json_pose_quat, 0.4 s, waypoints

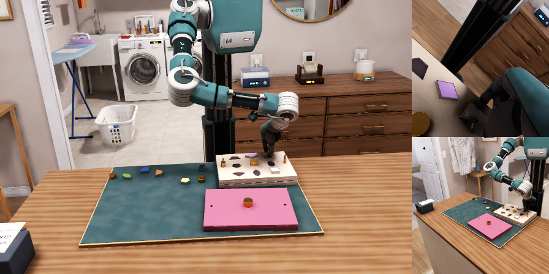R 351 38 940, 1 -1 -100, -100 7 -1, 7, tips 16 30 124, 16 60 126, 7 45 63, -10 43 56, -22 42 51. Base. Camera 1405 -462 1495, -89 24 -39, 27 96 -4
{"arm": {"position": [0.351, 0.038, 0.940], "rotation": [0.002, 0.680, -0.733, 0.006], "gripper": 0.007, "thumb": [0.016, 0.030, 0.124], "index": [0.016, 0.060, 0.126], "middle": [0.007, 0.045, 0.063], "ring": [-0.010, 0.043, 0.056], "little": [-0.022, 0.042, 0.051]}, "base": [0.000, 0.000, 0.000]}

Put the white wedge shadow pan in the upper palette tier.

{"arm": {"position": [0.352, 0.037, 0.939], "rotation": [0.002, 0.680, -0.733, 0.007], "gripper": 0.011, "thumb": [0.016, 0.027, 0.124], "index": [0.015, 0.062, 0.126], "ring": [-0.010, 0.042, 0.057]}}
